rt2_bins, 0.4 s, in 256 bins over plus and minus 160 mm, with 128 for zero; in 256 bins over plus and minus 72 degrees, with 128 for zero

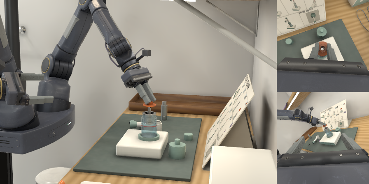R 279 -337 1079, 73 68 -7, 60 -69 -41, 110. L 547 -63 1001, 58 -24 -78, -38 -92 0, 23. Base. Camera 896 -1514 1343, -25 94 -21, 96 26 1

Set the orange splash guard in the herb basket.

0 128 128 128 128 128 128 0 128 128 118 128 128 128 212 128 128 128
